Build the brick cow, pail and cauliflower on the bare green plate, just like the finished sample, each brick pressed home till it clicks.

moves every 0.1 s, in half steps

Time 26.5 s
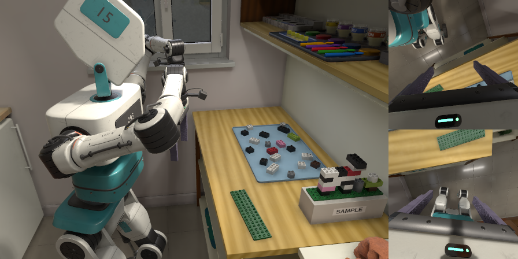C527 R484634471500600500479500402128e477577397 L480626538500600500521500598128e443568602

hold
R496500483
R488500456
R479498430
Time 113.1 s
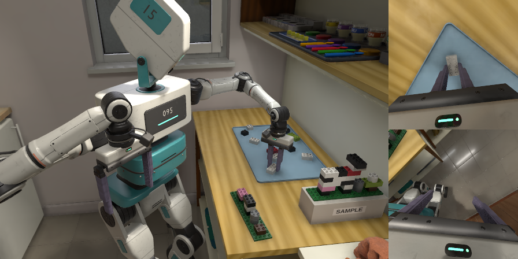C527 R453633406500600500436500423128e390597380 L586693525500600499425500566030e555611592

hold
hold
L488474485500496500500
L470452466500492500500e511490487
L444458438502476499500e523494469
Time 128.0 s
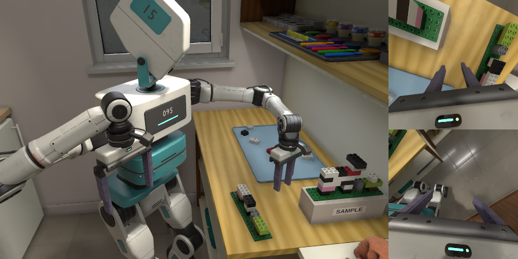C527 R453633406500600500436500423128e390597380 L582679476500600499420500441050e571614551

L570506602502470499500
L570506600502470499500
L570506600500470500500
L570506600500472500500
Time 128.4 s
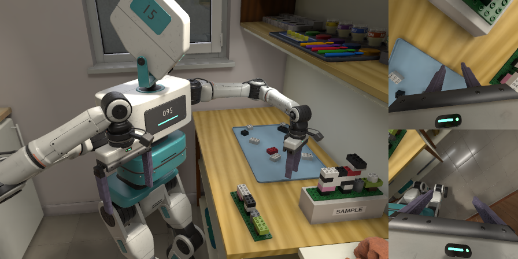C527 R453633406500600500436500423128e390597380 L598680499500600500436500423050e568612568

L570506600502472499500
L570506600502470499500
L570506600502470499500
L570506602500472500500
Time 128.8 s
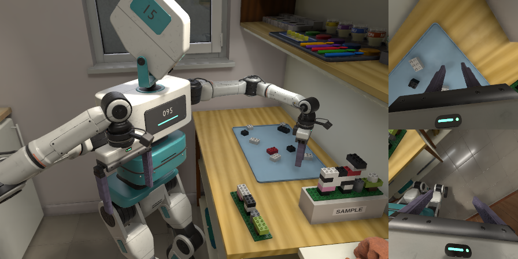C527 R453633406500600500436500423128e390597380 L613682521499600500455500411050e564612578

L568504600499472498500
L564504593501472498500
L557508582502476499500
L542518559502486499500
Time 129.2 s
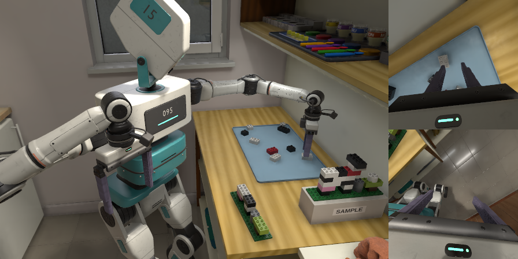C527 R453633406500600500436500423128e390597380 L628683542499600500474499403050e563612580

L526526537501494498500
L512518515
hold
L500500500
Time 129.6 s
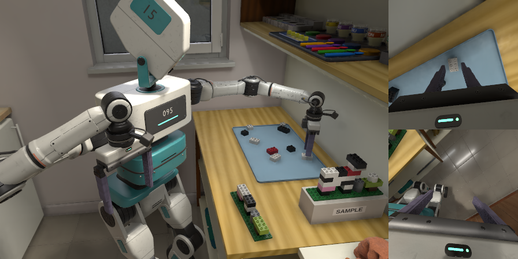C527 R453633406500600500436500423128e390597380 L631686547500600500477500403050e563613579

L500500500
L500504500
L501518498500498500500
L503530497
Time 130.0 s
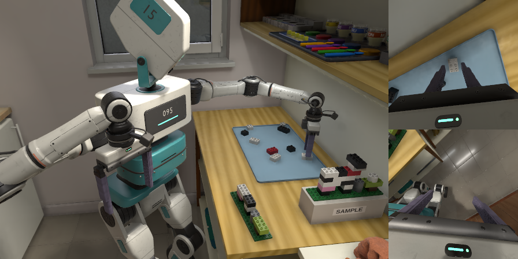C527 R453633406500600500436500423128e390597380 L631688547500600500478500403050e563614579

L502530499
L500520500
L501510502
hold
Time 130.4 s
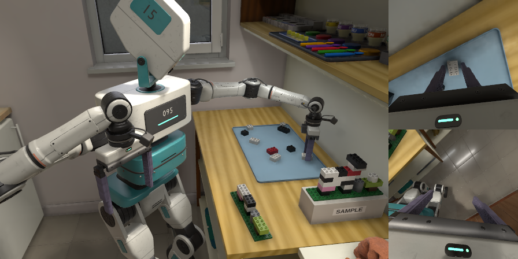C527 R453633406500600500436500423128e390597380 L632693547500600500478500403050e564615578

hold
L499500498500500500470
hold
hold
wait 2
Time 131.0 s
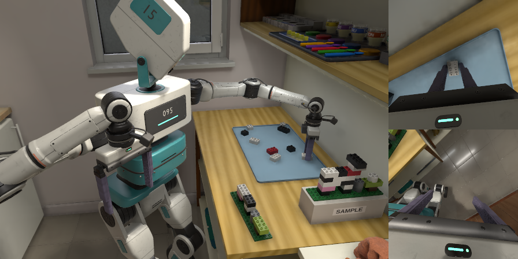C527 R453633406500600500436500423128e390597380 L632693547500600500478500402031e564615578

hold
hold
hold
L476494479500502500500
L450488453500506500500e488484526
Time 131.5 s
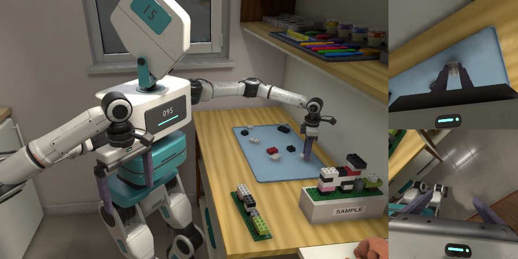C527 R453633406500600500436500423128e390597380 L628692544500600500477500403030e563615579

L431482435500514500500
L418478422499524502500
L412478418501532502500
L410478416501536502500
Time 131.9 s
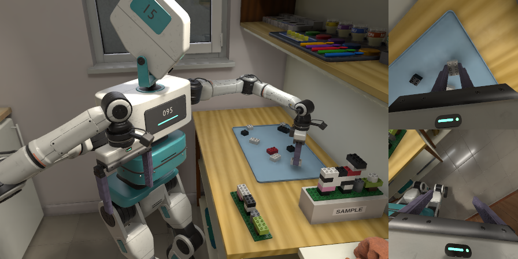C527 R453633406500600500436500423128e390597380 L610687527501600501458501409030e561612584

L412478416499538502500
L412480416499538502500
L412480416499538502500
L410478418501538502500
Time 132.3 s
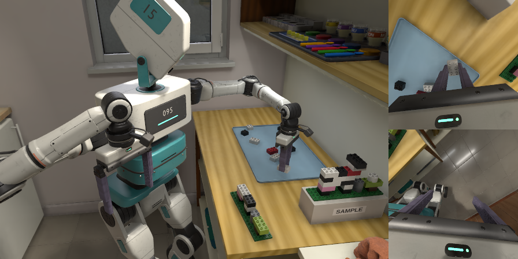C527 R453633406500600500436500423128e390597380 L590683508501600500433501426030e563613580

L412478418501536502500e522498451
L412478418499536502500e524494440
L412480418499538502500
L412480418501538502500
